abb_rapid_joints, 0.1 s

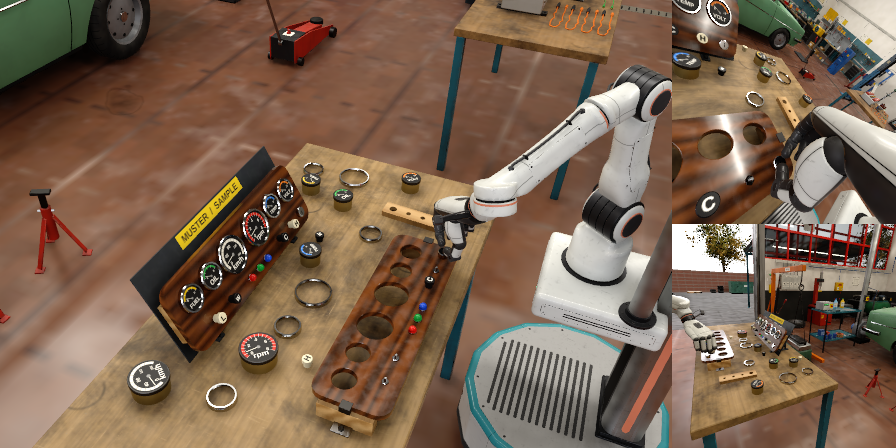R joints -54 4 112 -65 95 90, 421 268 78, 0 -1 -100, 60 -80 1, 3, tips 24 48 155, 26 82 157, 9 62 105, -14 57 94, -30 55 84. Torso joints 391. Base. Camera 227 1493 1114, 29 -73 -62, -92 -39 3
MoveAbsJ [-54.1,3.6,112.1,-64.9,95.2,90.2], vmax, fine, tool0;
g_MoveTo 2.6;
Set_thumb [24.3,47.7,154.8];
Set_index [25.5,81.6,157.2];
Set_middle [9.0,61.6,105.1];
Set_ring [-14.2,56.8,93.8];
Set_little [-30.2,55.5,84.3];
Set_torso [390.8];
Set_base [0.0,0.0,0.0];

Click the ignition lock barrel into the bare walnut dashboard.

MoveAbsJ [-54.0,4.1,112.6,-64.6,94.2,91.1], vmax, fine, tool0;
g_MoveTo 0.0;
Set_thumb [24.3,51.7,154.8];
Set_index [26.5,75.6,157.2];
Set_middle [8.8,62.0,104.5];
Set_ring [-14.3,56.8,94.0];
Set_little [-30.2,55.7,83.5];
Set_base [0.0,-0.2,0.0];
